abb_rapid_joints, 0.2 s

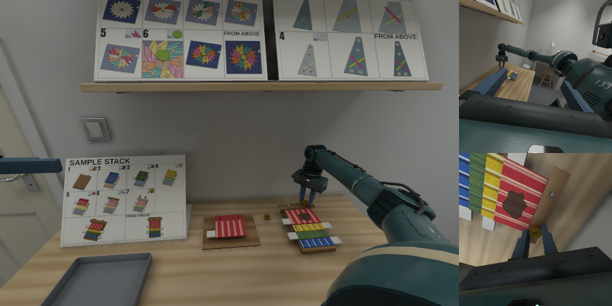R joints 47 68 -34 54 70 -94 -120, 421 -641 70, -1 2 -100, 99 13 -1, 25. L joints 57 23 -18 96 -52 88 -37, 397 61 414, -39 -92 -7, -92 39 3, 110. Torso joints 411. Base. Camera 106 -52 535, 76 -51 -39, -56 -83 0
T_ROB_R: MoveAbsJ [46.6,68.1,-34.0,53.9,70.0,-93.6,-119.6], vmax, fine, tool0;
T_ROB_R: g_MoveTo 24.5;
T_ROB_L: MoveAbsJ [56.7,22.7,-18.1,96.3,-51.6,87.8,-36.7], vmax, fine, tool0;
T_ROB_L: g_MoveTo 110.0;
Set_torso [411.0];
Set_base [0.0,0.0,0.0];

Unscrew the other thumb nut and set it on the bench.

T_ROB_R: MoveAbsJ [46.0,67.8,-32.7,53.8,68.9,-93.9,-102.8], vmax, fine, tool0;
T_ROB_R: g_MoveTo 39.5;
T_ROB_L: MoveAbsJ [56.7,22.7,-18.1,96.3,-51.6,87.9,-36.8], vmax, fine, tool0;
Set_base [-0.1,0.1,0.0];
